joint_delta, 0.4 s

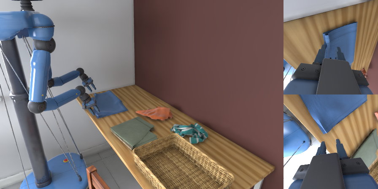R joints -27 -25 120 -13 -72 -41, 352 -128 74, 43 -1 -90, 85 -34 41, 36. L joints 24 -8 108 13 -75 44, 461 334 85, 46 -3 -89, 82 -36 44, 36. Torso joints 747. Base. Camera 18 -1488 805, 44 81 -39, 88 -48 0

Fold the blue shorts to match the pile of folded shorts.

R568524517556422523504 L462556481449403411504 B500500500
